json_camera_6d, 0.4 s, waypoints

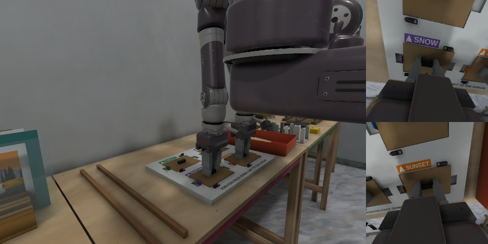R 221 119 719, 1 97 25, 73 -18 66, 31. L 87 147 596, 0 97 24, 73 -16 67, 31. Base. Camera 300, -3 -98 -20
{"right": {"position": [0.221, 0.119, 0.719], "rotation": [-0.684, -0.174, 0.708, 0.729, -0.183, 0.659], "gripper": 0.031}, "left": {"position": [0.087, 0.147, 0.596], "rotation": [-0.688, -0.174, 0.704, 0.725, -0.162, 0.669], "gripper": 0.031}, "base": [0.000, 0.000, 0.000]}

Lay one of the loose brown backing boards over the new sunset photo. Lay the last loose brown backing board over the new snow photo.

{"right": {"position": [0.221, 0.122, 0.715], "rotation": [-0.684, -0.152, 0.713, 0.729, -0.173, 0.662], "gripper": 0.023}, "left": {"position": [0.087, 0.149, 0.593], "rotation": [-0.687, -0.161, 0.708, 0.726, -0.160, 0.669], "gripper": 0.023}, "base": [0.000, -0.001, 0.000]}
